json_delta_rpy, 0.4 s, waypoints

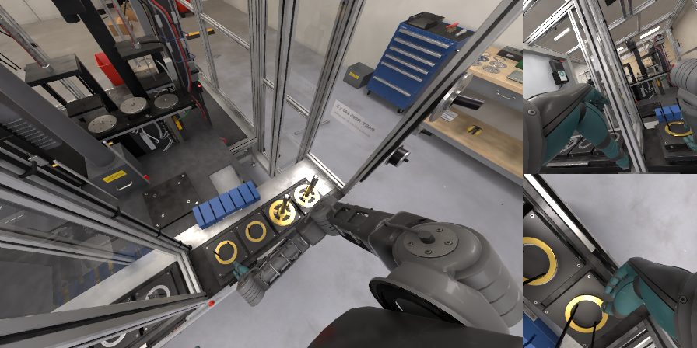R 335 -19 112, 85 7 -53, -53 -4 -85, 17, tips 15 31 124, 21 63 125, 4 63 125, -13 63 122. L 175 183 279, 65 -17 -74, -76 -20 -62, 96, tips 15 12 123, 21 -106 124, 4 -106 125, -13 -107 122. Base. Camera 210 -48 986, 38 -37 -85, -70 -72 0

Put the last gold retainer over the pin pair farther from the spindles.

{"right": {"position": {"x": -64.8, "y": 9.8, "z": 50.0}, "grip": 0.52, "thumb": {"thumb_x": 0.0, "thumb_y": -16.2, "thumb_z": 0.0}, "index": {"index_x": 0.0, "index_y": 16.1, "index_z": 0.0}, "middle": {"middle_x": 0.0, "middle_y": 16.7, "middle_z": 0.1}, "ring": {"ring_x": 0.0, "ring_y": 16.3, "ring_z": 0.1}}, "left": {"position": {"x": -0.7, "y": 0.0, "z": -0.1}, "index": {"index_x": 0.0, "index_y": 0.1, "index_z": 0.0}, "middle": {"middle_x": 0.0, "middle_y": 0.1, "middle_z": 0.0}}, "base": {"forward": 0.1, "left": 0.1, "turn_left": 0.0}}
